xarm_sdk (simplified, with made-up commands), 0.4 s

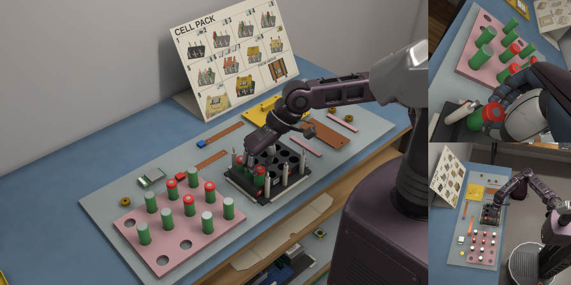R 457 -131 955, 0 0 -100, 35 94 0, 19, tips 13 23 105, 21 54 106, 6 54 105, -8 35 47, -18 35 43. Base. Camera -83 443 1708, 59 -48 -65, -66 -75 -4
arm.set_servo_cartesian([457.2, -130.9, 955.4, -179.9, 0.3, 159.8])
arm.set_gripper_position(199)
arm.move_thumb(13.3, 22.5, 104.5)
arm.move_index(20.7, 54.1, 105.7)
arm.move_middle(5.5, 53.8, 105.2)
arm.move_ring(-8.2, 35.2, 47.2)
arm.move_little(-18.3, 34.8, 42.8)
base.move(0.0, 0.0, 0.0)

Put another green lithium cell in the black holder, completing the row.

arm.set_servo_cartesian([457.1, -131.6, 944.5, -179.9, 0.4, 159.8])
arm.set_gripper_position(38)
arm.move_thumb(14.6, 38.2, 99.3)
arm.move_index(19.2, 44.5, 102.8)
arm.move_middle(5.4, 47.7, 103.0)
arm.move_ring(-8.3, 34.5, 47.8)
arm.move_little(-18.0, 34.8, 42.8)
base.move(-0.1, 0.0, 0.0)
